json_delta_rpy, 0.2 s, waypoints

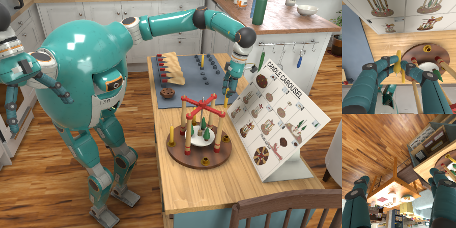R 334 -387 339, 34 0 -94, 0 100 0, 126, tips 0 -75 146, 12 74 147, -12 74 147. L 570 241 165, -11 -6 -99, 59 -81 -2, 3, tips 0 11 145, 12 -9 146, -12 -10 146. Base. Camera 901 -633 728, -46 66 -60, 82 58 1

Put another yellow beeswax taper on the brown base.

{"right": {"position": {"x": -0.4, "y": 0.1, "z": 0.4}, "rotation": {"roll": 0.1, "pitch": 0.1, "yaw": -0.5}}, "left": {"position": {"x": 55.6, "y": -89.5, "z": -21.0}, "rotation": {"roll": -0.1, "pitch": -0.5, "yaw": -4.0}, "grip": 0.00, "thumb": {"thumb_x": 0.0, "thumb_y": -8.0, "thumb_z": -3.0}, "index": {"index_x": 0.0, "index_y": 7.0, "index_z": -3.0}, "middle": {"middle_x": 0.0, "middle_y": 7.0, "middle_z": -3.0}}, "base": {"forward": -0.1, "left": 0.0, "turn_left": 0.0}}
